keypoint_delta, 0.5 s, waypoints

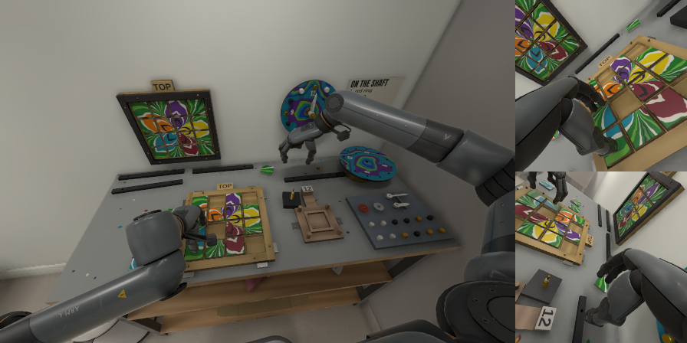R 133 422 503, 0 100 0, -98 0 20, 60, tips 17 8 124, 27 84 125, 6 84 125, -13 40 66. L -167 491 265, -1 100 0, 9 0 -100, 61, tips 16 -7 124, 27 -84 125, 6 -85 125, -13 -40 65. Base. Camera 547, 0 69 72, 100 0 0

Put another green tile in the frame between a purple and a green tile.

R500500500504500499495500501t500500500i500500500m500500500r500500500 L319509573493500503509500495t500499500i500500500m500500500r500500501 B500500500
